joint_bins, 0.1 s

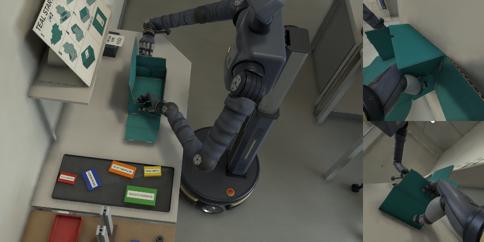R joints 35 34 -45 41 145 -97 -117, 484 -204 95, -5 82 -56, -4 56 83, 74, tips 15 2 124, 21 90 125, 3 92 125, -13 91 122, -27 93 108. L joints 20 36 -64 104 0 -31 -33, 486 61 34, 81 8 -58, 1 99 14, 0, tips 17 -39 124, 21 -52 126, 5 -48 124, -12 -44 120, -27 -47 109. Torso joints 773. Base. Camera 329 1092 1531, -3 -55 -83, -99 -10 10

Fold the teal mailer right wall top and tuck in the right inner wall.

130 116 135 110 125 117 123 196 128 128 128 128 128 128 129 127 128 128 128 128 128 128 128 127 128 128 127 127 129 128 1 128 128 128 128 128 128 128 128 128 128 128 128 128 128 128 129 128 128 128
